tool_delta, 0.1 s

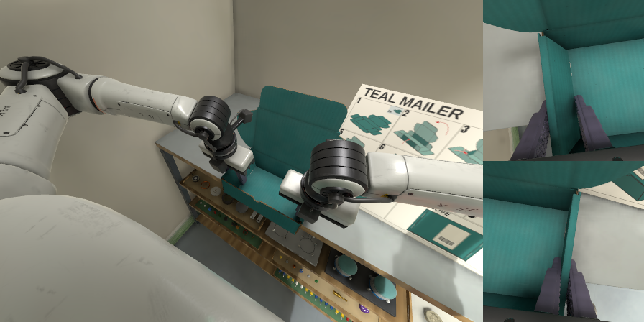R 164 403 198, 16 96 24, 83 0 -56, 9. L -13 402 319, 16 96 24, 83 0 -56, 36. Base. Head 28 46. Camera 1226, 0 72 70, 100 0 0

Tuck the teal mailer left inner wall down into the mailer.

R499499503500500499491 L500499501500500500499 B500500500
